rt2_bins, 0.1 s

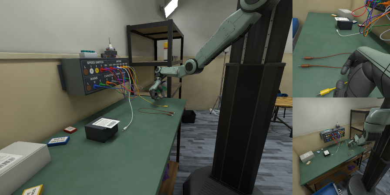R 75 -524 858, 1 44 -90, 98 -19 -9, 8, tips 22 37 129, 24 76 131, 8 52 89, -13 48 79. Base. Camera 868 90 1173, -69 -67 -28, -69 73 -3

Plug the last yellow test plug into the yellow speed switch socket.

0 129 130 128 128 123 143 238 128 128 128 128 128 128 128 128 128 128 128 128 128 128 128
